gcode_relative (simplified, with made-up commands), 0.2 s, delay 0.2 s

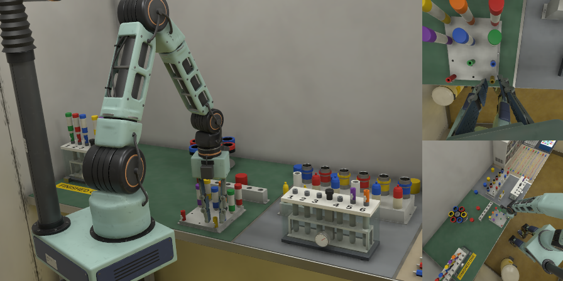R 371 72 915, 0 0 -100, 56 -83 0, 30. Base. Camera -589 -1055 1640, 62 72 -32, 74 -67 -7

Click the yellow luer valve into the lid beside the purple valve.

G91 G1 X0.0 Y0.0 Z0.0 A0.0 B0.0 C0.0 S0.7
